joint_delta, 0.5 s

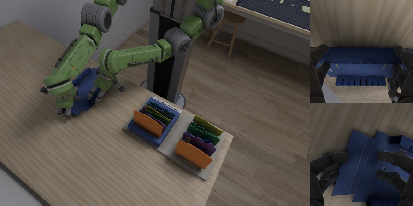R joints -15 34 33 17 123 118 -53, 593 -138 836, -12 -33 -93, -87 -42 26, 42, tips 19 -26 128, 18 32 130, -18 32 130, -18 -39 133. L joints -23 -16 62 58 161 115 -9, 456 -53 860, 2 -36 -93, 100 5 0, 116, tips 18 66 147, 18 -66 147, -18 -68 146, -18 70 145. Torso joints 727. Base. Camera 811 417 1574, -50 -26 -82, -54 84 6

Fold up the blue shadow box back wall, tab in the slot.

R544384610558594543450511t500489504i500500500m500499500r500517493 L493500490496495485508499t500500500i500501501m500514503r500497501 T499 B500500500
